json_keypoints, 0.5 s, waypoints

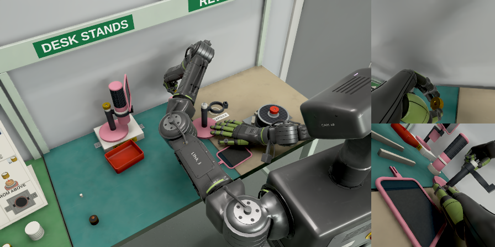R 422 19 764, 31 16 -94, 72 60 34, 30, tips 56 104 75, 27 143 97, 4 155 100, -17 145 98, -40 122 85. L 665 139 894, 0 0 -100, -70 -72 0, 18, tips 15 -29 124, 23 -62 125, 6 -62 125, -10 -40 61, -20 -39 55. Base. Camera -218 433 1647, 67 -24 -71, -38 -92 -4
{"right": {"points": [384.0, 0.1, 876.1, 403.3, 4.0, 755.1, 439.8, 34.2, 772.4], "thumb": [55.8, 103.7, 74.8], "index": [26.7, 143.4, 96.7], "middle": [4.2, 154.8, 100.2], "ring": [-17.2, 144.9, 97.6], "little": [-39.8, 122.5, 84.8]}, "left": {"points": [664.5, 138.7, 1013.9, 651.8, 125.0, 893.8, 678.3, 152.3, 893.9], "thumb": [15.0, -29.3, 124.5], "index": [23.3, -62.0, 125.3], "middle": [6.2, -62.4, 125.3], "ring": [-9.6, -40.1, 60.8], "little": [-20.4, -39.0, 55.1]}, "base": [0.0, 0.0, 0.000]}

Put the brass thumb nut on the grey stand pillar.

{"right": {"points": [390.1, 3.8, 857.6, 404.1, 3.5, 737.1, 430.9, 25.4, 745.4], "thumb": [55.8, 104.2, 75.1], "index": [25.7, 129.3, 109.4], "middle": [7.6, 124.8, 124.1], "ring": [-16.7, 144.7, 97.8], "little": [-39.5, 122.4, 85.6]}, "left": {"points": [585.9, 113.9, 1084.2, 576.0, 109.9, 964.2, 597.6, 116.4, 964.3], "thumb": [16.1, -45.4, 119.4], "index": [22.3, -54.0, 123.3], "middle": [6.2, -53.4, 122.3], "ring": [-9.6, -41.0, 57.3], "little": [-20.8, -40.1, 52.0]}}
